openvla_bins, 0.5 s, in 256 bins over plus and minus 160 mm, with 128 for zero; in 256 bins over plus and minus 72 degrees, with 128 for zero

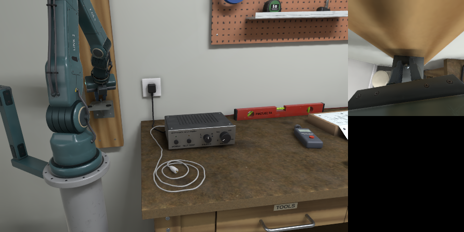R -312 -79 1036, -24 53 81, 91 -16 38, 19. Camera 1271, -3 -94 -34

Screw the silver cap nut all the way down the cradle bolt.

129 127 128 126 82 111 44
